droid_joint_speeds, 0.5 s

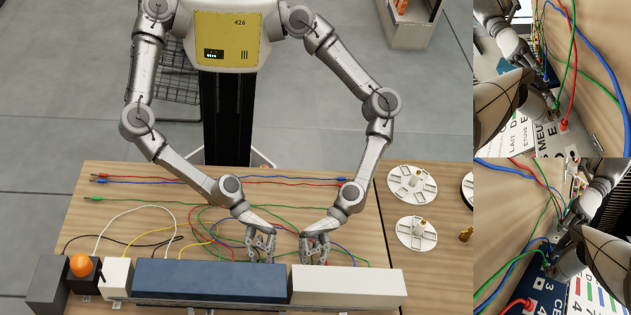R joints 68 19 -92 68 -8 -22 29, 772 130 61, 83 -1 -56, 1 100 0, 8, tips 16 33 133, 17 66 134, 7 49 68, -11 47 60. L joints 42 55 -63 72 -28 16 25, 776 285 54, 83 0 -55, 0 100 0, 9, tips 16 -33 133, 17 -68 135, 7 -47 71, -11 -45 63. Torso joints 752. Base. Camera 1385 50 1246, -65 0 -76, -3 100 3

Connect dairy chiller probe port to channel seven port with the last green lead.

[0.01, 0.29, -0.06, 0.86, 0.11, -1.01, 0.14, 0.90, -0.001, -0.004, 0.002, -0.002, 0.007, 0.005, -0.002, -0.003, 0.014, 0.000, -0.006, 0.021, 0.18, 0.34, -0.46, 0.69, 0.00, -0.92, 0.50, 0.89, 0.001, 0.002, 0.000, -0.001, -0.004, 0.001, -0.002, 0.000, 0.011, 0.000, 0.002, 0.009, -0.001, 0.000, 0.000, 0.000]
